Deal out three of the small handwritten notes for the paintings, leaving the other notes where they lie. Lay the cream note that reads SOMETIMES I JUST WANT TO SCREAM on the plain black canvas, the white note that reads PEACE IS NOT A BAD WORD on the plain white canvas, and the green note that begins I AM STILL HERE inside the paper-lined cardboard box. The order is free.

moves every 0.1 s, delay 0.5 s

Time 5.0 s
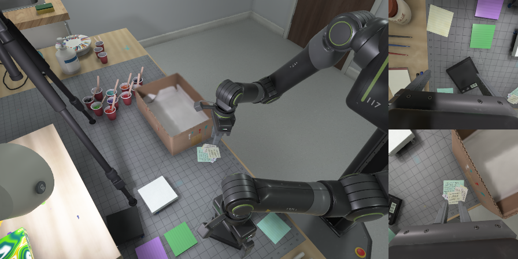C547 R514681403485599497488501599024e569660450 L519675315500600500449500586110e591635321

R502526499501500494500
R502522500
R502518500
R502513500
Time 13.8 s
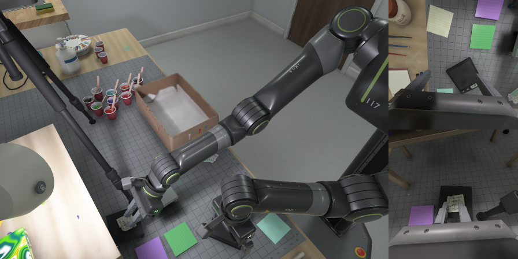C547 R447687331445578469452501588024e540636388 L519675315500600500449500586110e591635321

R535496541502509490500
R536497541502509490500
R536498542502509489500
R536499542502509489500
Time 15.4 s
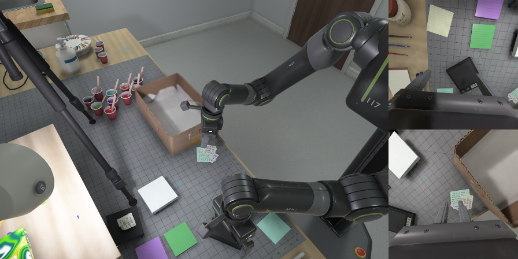C547 R505679399486599495504505600024e561658446 L519675315500600500449500586110e591635321

hold
hold
hold
R501502499500502500500
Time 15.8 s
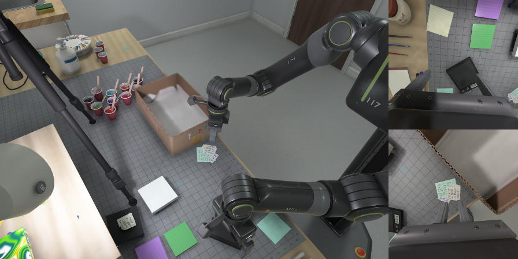C547 R513682408494600497511503599024e565656456 L519675315500600500449500586110e591635321

R501507499500505499500
R500512499500509498500
R499515499500512498500
R499517498500513498500
R500519499500513498500
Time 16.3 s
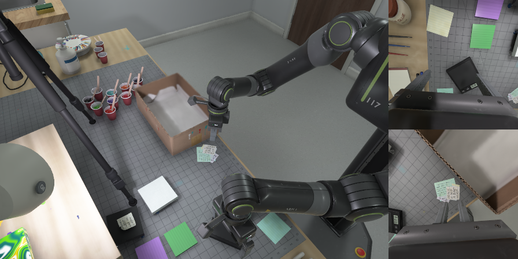C547 R513683408495600498512503599024e565656456 L519675315500600500449500586110e591635321

R500520499500510499500
R500519499500506499500
R501517499
R501516499
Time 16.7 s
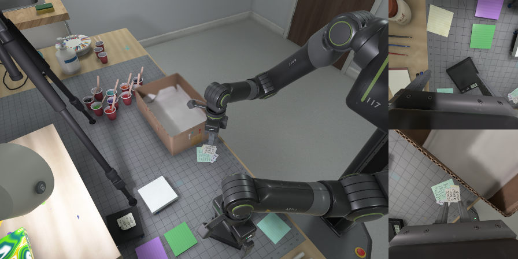C547 R512689407497600498527503596024e566658454 L519675315500600500449500586110e591635321

R501513500
R502510500
R502508500
R502508500500500500490
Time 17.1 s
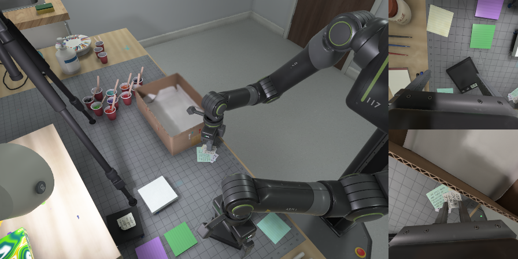C547 R512698407500600498539502592024e569660450 L519675315500600500449500586110e591635321

hold
hold
hold
R502508501499500499492
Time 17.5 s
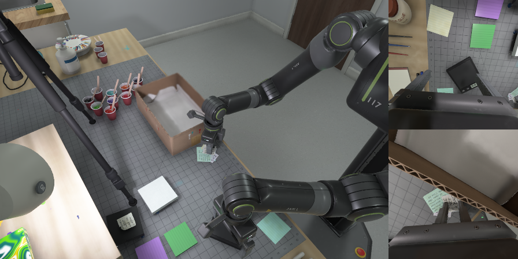C547 R512701407499600498539502592024e571662449 L519675315500600500449500586110e591635321

hold
R502507501500500499504
R502503500
R502499500
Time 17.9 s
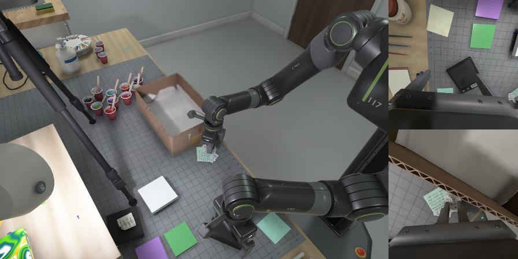C547 R511701407498600499538502592017e571662449 L519675315500600500449500586110e591634321

R502498500
R502498500500500500492
R502497500500500501492
R502497500500500501492
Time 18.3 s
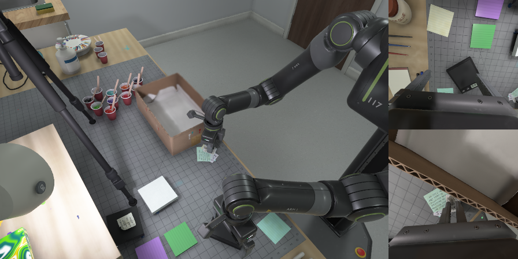C547 R512701407499600498538502592011e571662449 L519675315500600500449500586110e591634321

hold
hold
R501499500500500500495
hold
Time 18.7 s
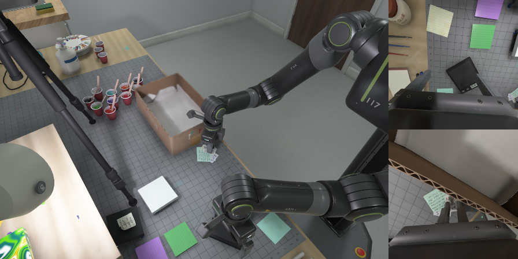C547 R512701407499600498538502592016e571662449 L519675315500600500449500586110e591635321

hold
R501498499
R501492499
R501484499
R501475500
R501470500
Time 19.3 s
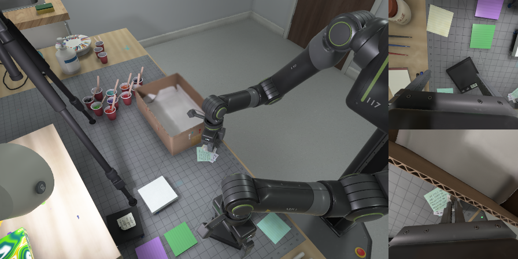C547 R512701407499600498538502592006e571661450 L519675315500600500449500586110e591635321

R501474500
R501481500
R501490500
hold
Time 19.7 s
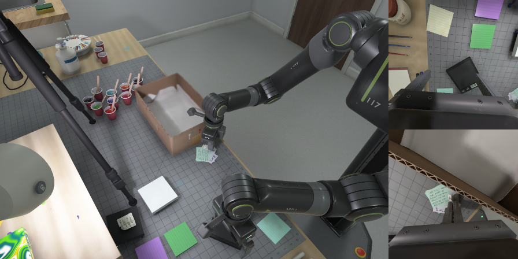C547 R512697407499600498538502592001e570661450 L519675315500600500449500586110e591635321

hold
R496496494499498503500
R489492487499494506500
R482488479500490507500
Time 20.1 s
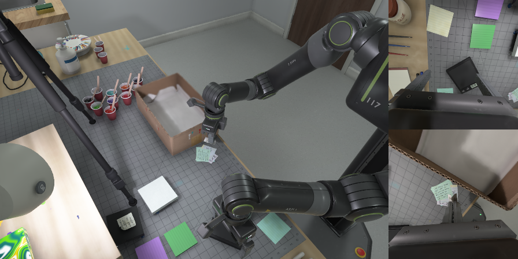C547 R512687407499600498538502592001e565657453 L519675315500600500449500586110e591635321

R476487472500487507500
R472488468500485505500
R471490466501485502500
R471492465502484499500
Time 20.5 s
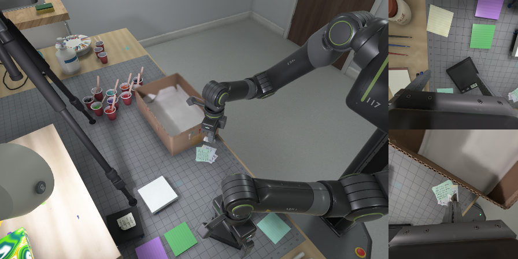C547 R511686406497600497537503593001e564657452 L519675315500600500449500586110e591635321

R472493465503484496500
R473495466503484495500
R472496465503484495500
R472498465502484498500
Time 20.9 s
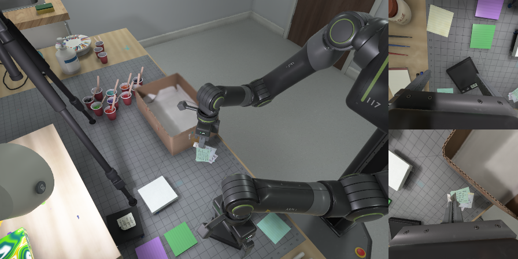C547 R500681395489599496519506598001e558657440 L519675315500600500449500586110e591635321

R471499465501484501500
R471502466500484501500
R472505467500485501500
R479510475500488502500
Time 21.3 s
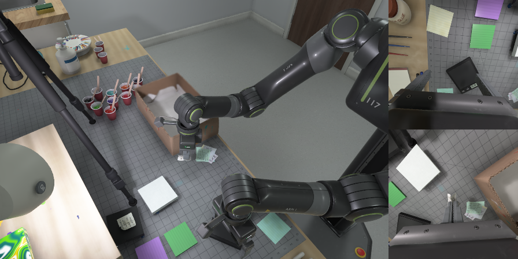C547 R487678380495600497495502600001e546651420 L519675315500600500449500586110e591635321

R487514484500491502500
R494519493
R499522498
R502521501500500501500
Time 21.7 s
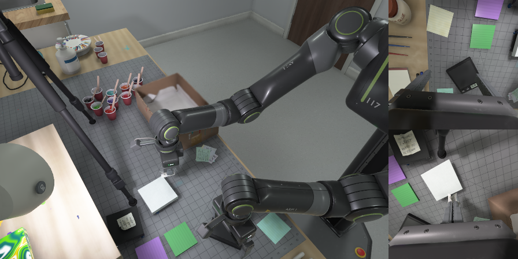C547 R474679364498600499471501596001e536638403 L519675315500600500449500586110e591635321

R502516501
R503510501
R503505500500500500523
R504505501
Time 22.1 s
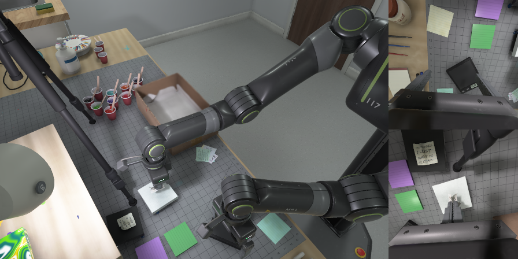C547 R466685356498600499458500591001e533629393 L519675315500600500449500586110e591635321

R504504501
hold
R504503501500500500500
hold
